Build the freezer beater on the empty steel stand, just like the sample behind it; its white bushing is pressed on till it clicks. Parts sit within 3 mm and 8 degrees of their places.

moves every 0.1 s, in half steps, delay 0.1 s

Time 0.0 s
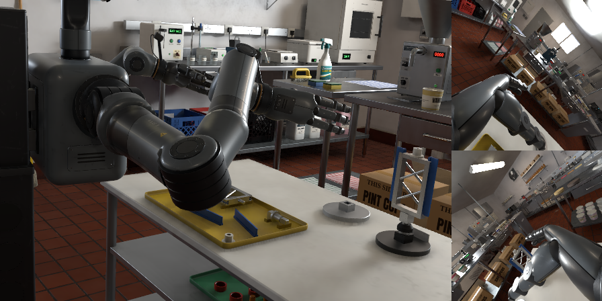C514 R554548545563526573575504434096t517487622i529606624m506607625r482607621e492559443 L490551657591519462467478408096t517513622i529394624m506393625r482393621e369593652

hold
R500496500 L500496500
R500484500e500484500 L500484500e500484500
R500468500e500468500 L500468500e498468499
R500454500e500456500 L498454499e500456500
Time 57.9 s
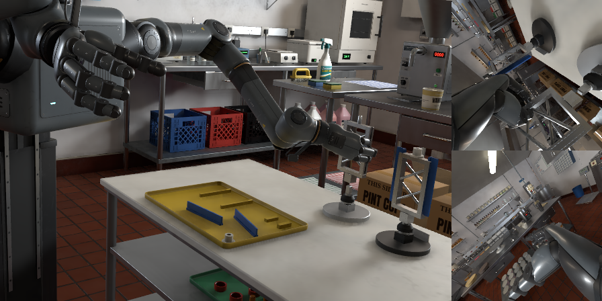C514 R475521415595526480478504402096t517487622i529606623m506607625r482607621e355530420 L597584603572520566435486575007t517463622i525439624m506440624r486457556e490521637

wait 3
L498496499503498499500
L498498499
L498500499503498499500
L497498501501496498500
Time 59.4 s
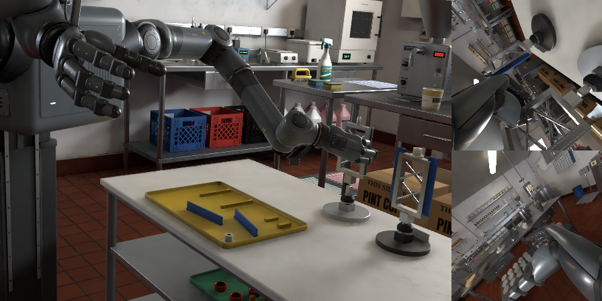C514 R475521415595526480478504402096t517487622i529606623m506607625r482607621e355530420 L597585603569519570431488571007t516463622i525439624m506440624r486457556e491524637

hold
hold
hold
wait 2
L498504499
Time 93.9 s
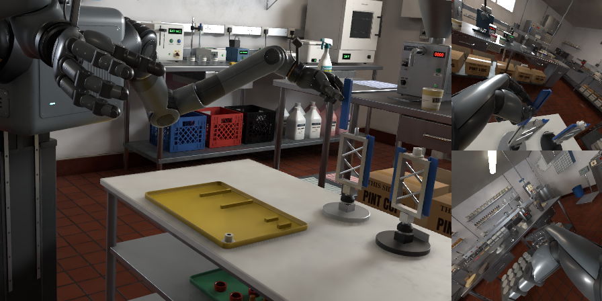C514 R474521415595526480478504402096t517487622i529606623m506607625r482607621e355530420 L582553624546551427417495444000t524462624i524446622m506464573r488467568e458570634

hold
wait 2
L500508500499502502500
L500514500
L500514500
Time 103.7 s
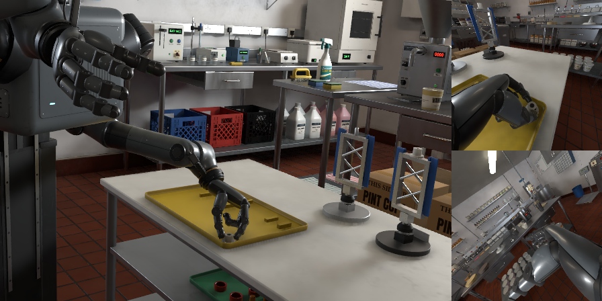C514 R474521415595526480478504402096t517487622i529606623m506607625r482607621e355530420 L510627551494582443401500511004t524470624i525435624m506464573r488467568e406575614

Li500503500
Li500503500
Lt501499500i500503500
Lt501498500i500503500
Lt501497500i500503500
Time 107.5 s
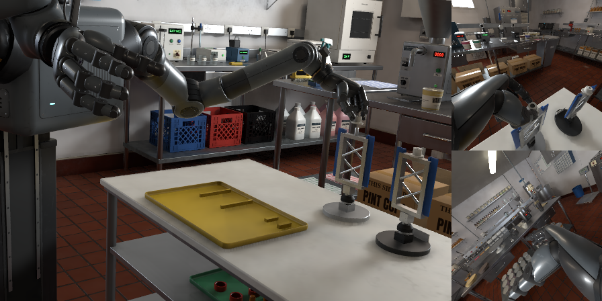C514 R474521415595526480478504402096t517487622i529606623m506607625r482607621e355530420 L591562614519581445406500466002t524468624i525437626m506464573r488467568e476562633

hold
L498502499500500496500
L498506499503500492500
L498506499504498491500
L499506497503500492500
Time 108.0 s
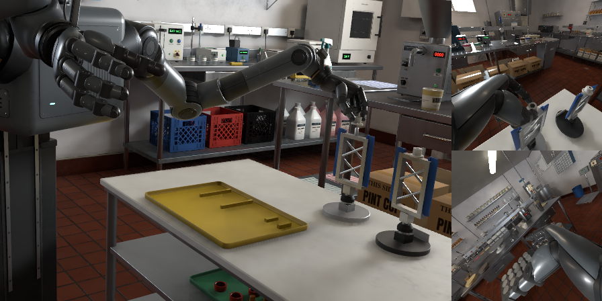C514 R474521415595526480478504402096t517487622i529606623m506607625r482607621e355530420 L591563614524581446406505466002t524468624i525437626m506464573r488467568e474564632

L499510497503500495500
L499512497
L500512500
L500510500
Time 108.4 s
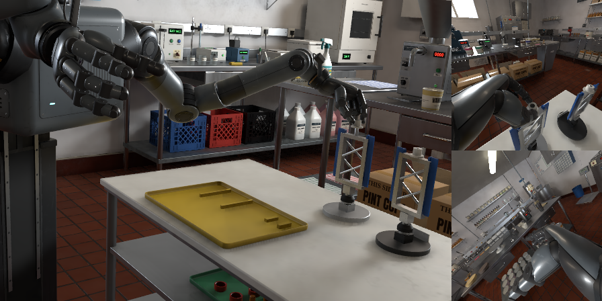C514 R474521415595526480478504402096t517487622i529606623m506607625r482607621e355530420 L591566614525581447406507466002t524468624i525437626m506464573r488467568e472566632

L500510500
L500508500
hold
hold
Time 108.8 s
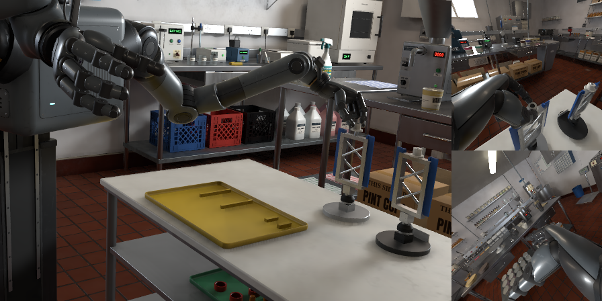C514 R474521415595526480478504402096t517487622i529606623m506607625r482607621e355530420 L591567614525581447406507466002t524468624i525437626m506464573r488467568e472566632

hold
L500506500
L500512500
L499516502
L499516502
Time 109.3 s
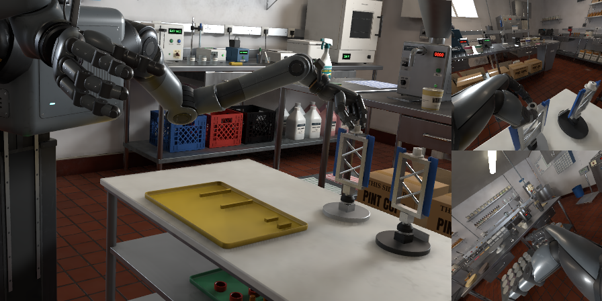C514 R474521415595526480478504402096t517487622i529606623m506607625r482607621e355530420 L591569614525581447406507466002t524468624i525437626m506464573r488467568e471567631

L500516500498500499500
L500516500
L500516500
L502516501t499502501
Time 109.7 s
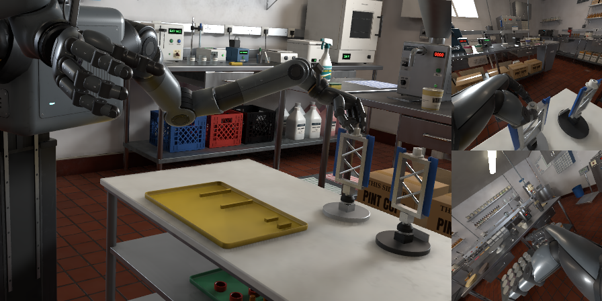C514 R474521415595526480478504402096t517487622i529606623m506607625r482607621e355530420 L591572614526581447406508466001t525468623i525437626m506464573r488467568e471568631

L502512501t498503501
Lt497504502
L500506500t495504501
L501500498t494503501
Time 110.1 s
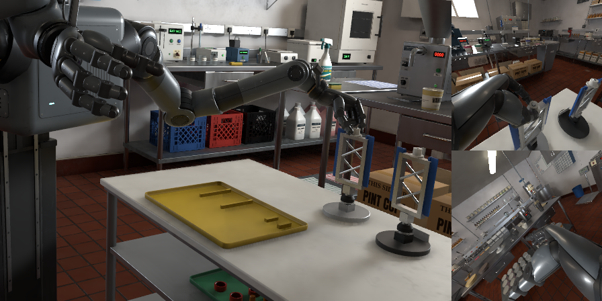C514 R474521415595526480478504402096t517487622i529606623m506607625r482607621e355530420 L591572614526580447406508466002t525470625i525439625m506464573r488467568e471568630

L503498499t493501500i500503499
L503496499
L500496500
hold
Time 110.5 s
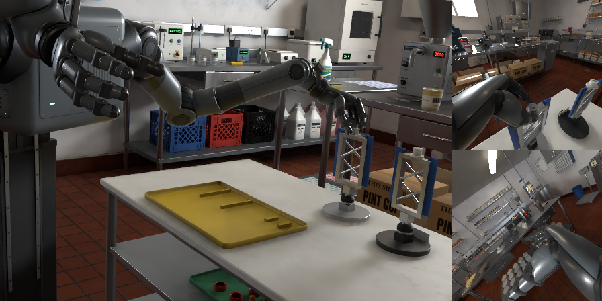C514 R474521415595526480478504402096t517487622i529606623m506607625r482607621e355530420 L591571614526581447406507466004t520472625i525440625m506464573r488467568e471568631

Lt508494498
Lt508493498i500503499
Lt508492497
Lt506491497
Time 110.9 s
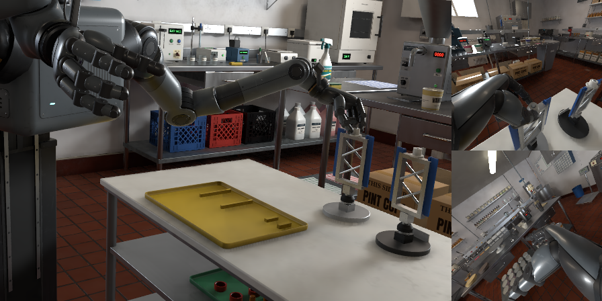C514 R474521415595526480478504402096t517487622i529606623m506607625r482607621e355530420 L591571614526581447406507466002t526470624i525439625m506464573r488467568e471568631

Lt503491497
Lt500492498
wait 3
L500496500
L500494500
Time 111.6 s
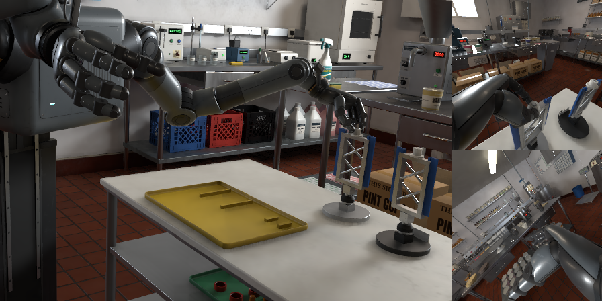C514 R474521415595526480478504402096t517487622i529606623m506607625r482607621e355530420 L591571614526581447406507466000t527467623i525438625m506464573r488467568e471568631

hold
hold
hold
Lt498510501i500497500
Lt497512501
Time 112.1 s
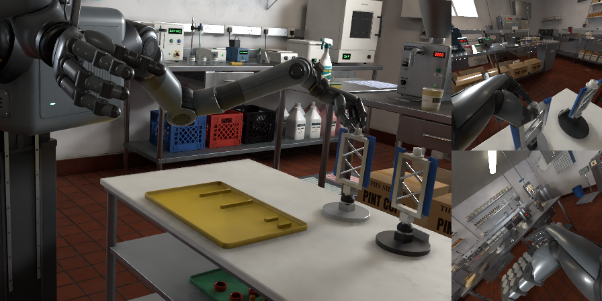C514 R474521415595526480478504402096t517487622i529606623m506607625r482607621e355530420 L592571614526581447406507466000t527467623i525438625m506464573r488467568e471568631

Lt497514501i500497500
Lt499512500i500497500
Lt500509500i500497500
Lt501505500i500497500
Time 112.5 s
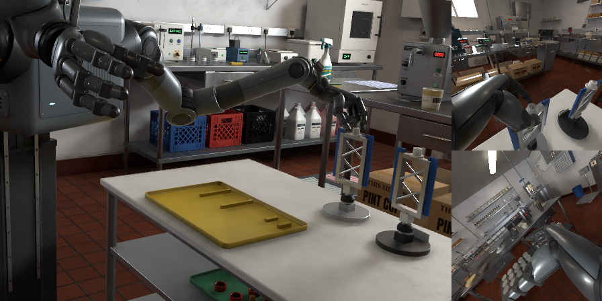C514 R474521415595526480478504402096t517487622i529606623m506607625r482607621e355530420 L591570614526581447406507466017t524483624i525434625m506464573r488467568e471567631

Li500496500
Li500496500
Li500496500
Li500496500
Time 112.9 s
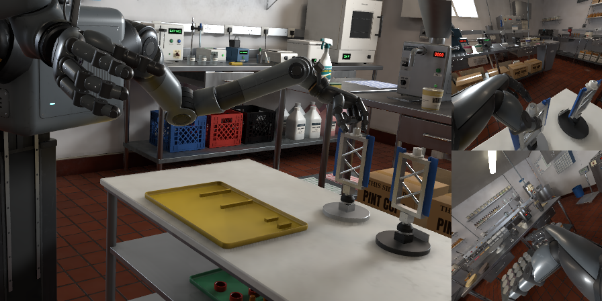C514 R474521415595526480478504402096t517487622i529606623m506607625r482607621e355530420 L591570614526581447406507466023t525486624i526430625m506464573r488467568e471567631

Li500496500
Li500495500
L499496502i500495500
L495480508i500495500
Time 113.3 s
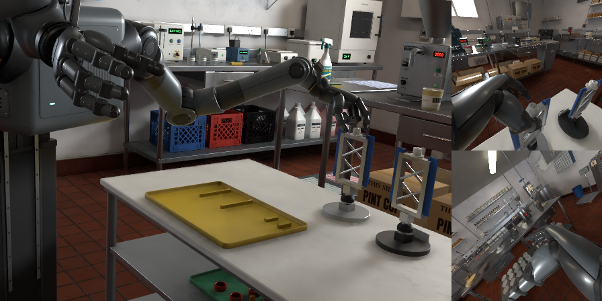C514 R474521415595526480478504402096t517487622i529606623m506607625r482607621e355530420 L591570614526581447406507466026t525486624i526424625m506464573r488467568e471567631

L489462517i500496500
L486450522
L484448528
L477454542
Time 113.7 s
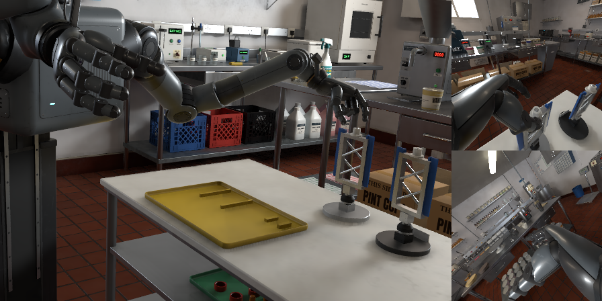C514 R474521415595526480478504402096t517487622i529606623m506607625r482607621e355530420 L589562618526581447406507466028t525486624i527420625m506464573r488467568e471564633

L469460559
L461470572
L457478582
L460484577
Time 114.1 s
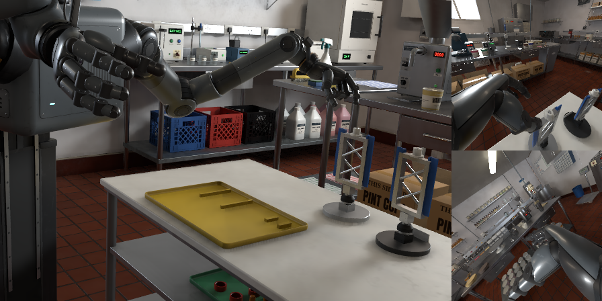C514 R474521415595526480478504402096t517487622i529606623m506607625r482607621e355530420 L582555631526581447406507466028t525486624i527420625m506464573r488467568e467562637

L468486565500500500500
L475490546
L484494528
L494498513
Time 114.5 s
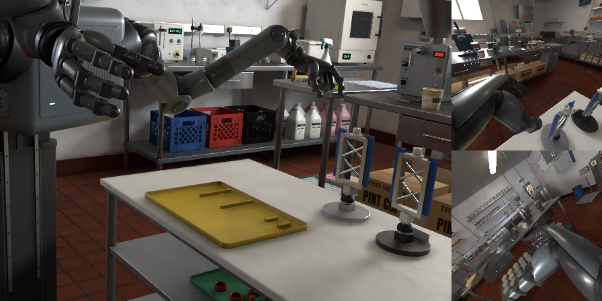C514 R474521415595526480479504402096t517487622i529606623m506607625r482607621e355530420 L576552644526580447406508466028t525486624i527420625m506464573r488467568e465561639

hold
L500498500
hold
hold
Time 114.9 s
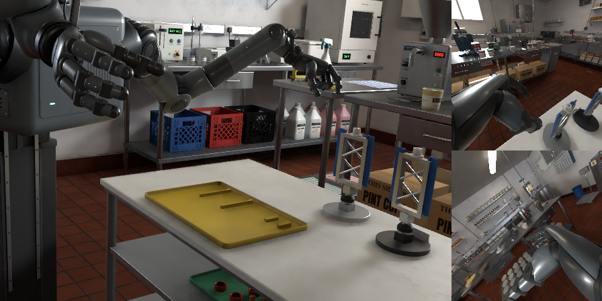C514 R474521415595526480478504402096t517487622i529606623m506607625r482607621e355530420 L575552645526581447406507466028t525486624i527420625m506464573r488467568e465560639

hold
hold
hold
hold
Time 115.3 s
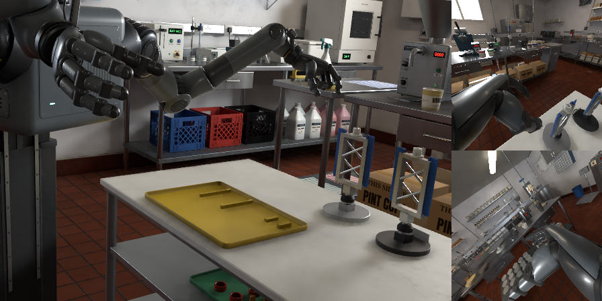C514 R474521415595526480478504402096t517487622i529606623m506607625r482607621e355530420 L575552645526581447406507466028t525486624i527420625m506464573r488467568e465560639

hold
hold
hold
hold
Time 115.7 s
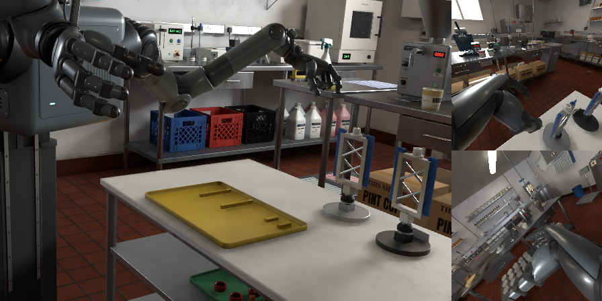C514 R474521415595526480478504402096t517487622i529606623m506607625r482607621e355530420 L575552645526581447406507466028t525486624i527420625m506464573r488467568e465560639

done
